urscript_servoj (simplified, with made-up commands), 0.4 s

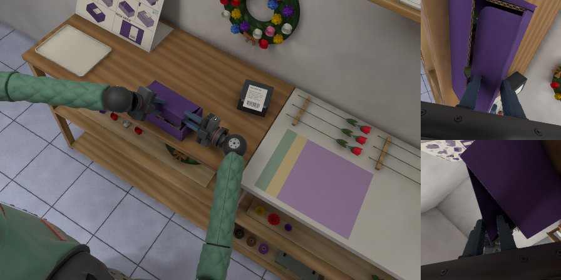R joints 17 16 -17 96 103 -67 44, 745 -28 906, 9 100 -2, -44 3 -90, 21. L joints 49 45 -70 122 26 -63 156, 728 74 917, 64 -32 -70, 72 -6 69, 34. Torso joints 746. Base. Camera 83 -366 1987, 49 17 -85, 47 -88 10
right: servoj([0.2897, 0.2852, -0.3042, 1.6759, 1.7903, -1.1642, 0.7679])
right: rq_move(206)
left: servoj([0.8586, 0.7796, -1.2234, 2.1213, 0.4619, -1.1043, 2.7198])
left: rq_move(177)
set_torso([0.746])
set_base([0.000, 0.000, 0.0000])

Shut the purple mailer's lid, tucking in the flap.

right: servoj([0.2493, 0.3414, -0.2239, 1.7165, 1.7517, -1.0986, 0.7219])
right: rq_move(199)
left: servoj([0.9449, 0.7343, -1.2474, 2.0630, 0.7833, -1.3094, 2.6753])
left: rq_move(126)
set_torso([0.747])
set_base([0.000, 0.000, -0.0006])
